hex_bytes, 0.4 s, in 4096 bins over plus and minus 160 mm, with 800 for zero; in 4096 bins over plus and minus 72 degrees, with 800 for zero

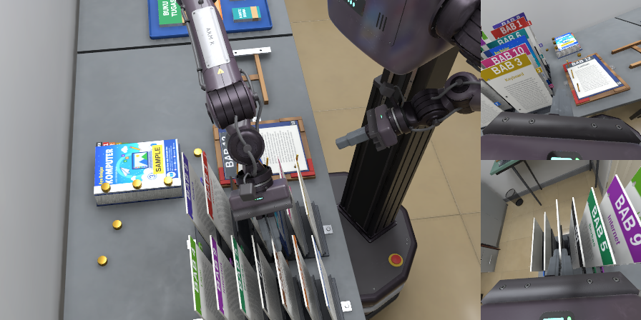R 68 1013 520, 28 74 -61, -96 26 -12, 3. L 238 1079 817, -86 51 -9, 12 35 93, 0. Base. Camera 1252, 0 82 58, 100 0 0

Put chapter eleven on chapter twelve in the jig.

8457FB7B0800800800FFF800800800800800800FFF800800800
